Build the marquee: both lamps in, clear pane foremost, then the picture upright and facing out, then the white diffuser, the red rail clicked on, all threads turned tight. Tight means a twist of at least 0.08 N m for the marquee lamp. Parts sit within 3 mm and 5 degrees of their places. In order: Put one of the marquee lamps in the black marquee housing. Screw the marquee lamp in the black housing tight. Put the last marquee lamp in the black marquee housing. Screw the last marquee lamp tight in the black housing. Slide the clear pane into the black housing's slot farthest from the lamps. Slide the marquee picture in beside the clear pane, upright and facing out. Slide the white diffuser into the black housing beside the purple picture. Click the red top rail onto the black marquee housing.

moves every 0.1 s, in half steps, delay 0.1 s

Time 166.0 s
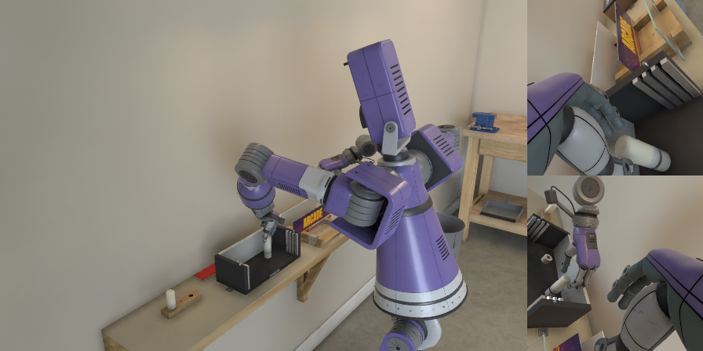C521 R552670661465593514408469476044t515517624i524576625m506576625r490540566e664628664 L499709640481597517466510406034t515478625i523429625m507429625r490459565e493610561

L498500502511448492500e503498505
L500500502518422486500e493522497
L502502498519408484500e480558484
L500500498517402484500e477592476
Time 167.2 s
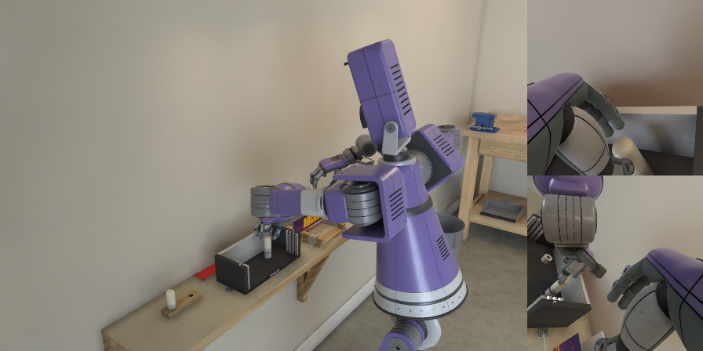C521 R552670661465593514408469476044t515517624i524576625m506576625r490540566e664628664 L499710640481597516597516517035t515478625i523429625m507429625r490459565e502645572

L500512502516424489500
L500528500511448492500
L498522500505476497500
L500508502502492500500
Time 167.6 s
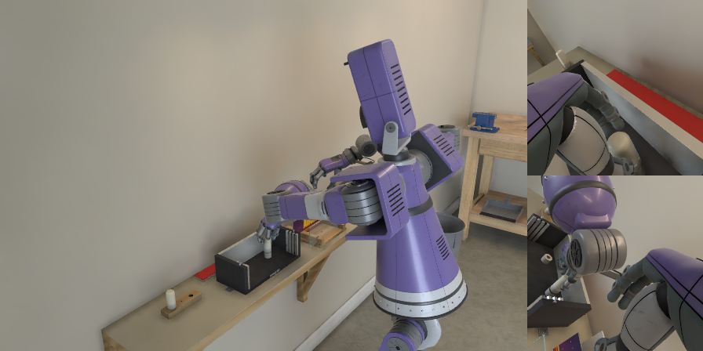C521 R552670661465593514408469476044t515517624i524576625m506576625r490540566e664628664 L499713640481597516583507555035t515478625i523429625m507429625r490459565e509652577

hold
L500500500
Lt500497500i500501500m500502500
Lt500494500i500504500m500505500
Lt500494500m500505500
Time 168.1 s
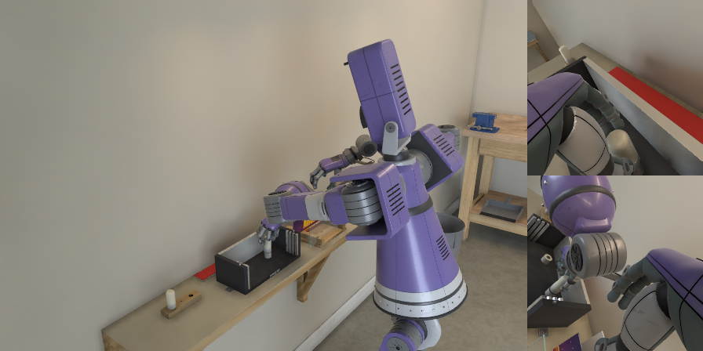C521 R552670661465593514408469476044t515517624i524576625m506576625r490540566e664628664 L499714640480597516583507556032t515477625i523429625m507430625r490459565e510652577

Lt500495500i500505500m500505500
Lt500500499i500505500m500505500
Li500505500m500505500
Li500502500m500501500
